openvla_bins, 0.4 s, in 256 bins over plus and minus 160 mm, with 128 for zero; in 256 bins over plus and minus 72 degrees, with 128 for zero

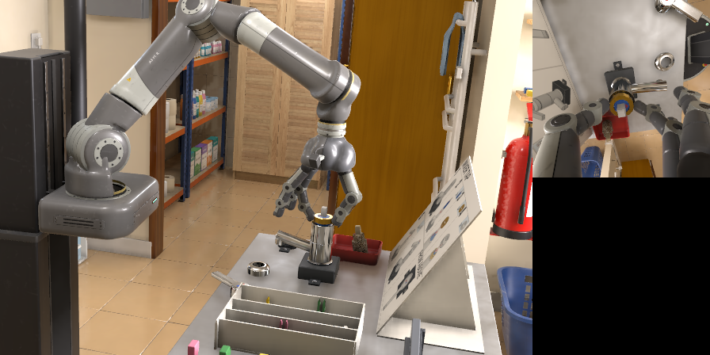R 126 78 1473, -6 96 27, -89 -17 43, 39, tips 0 -32 175, 30 95 176, 0 31 178, -30 94 176. Camera 604, 6 -96 -27

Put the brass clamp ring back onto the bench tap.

127 128 128 132 66 111 74 128 127 128 128 128 128 128 130 128 128 128 128
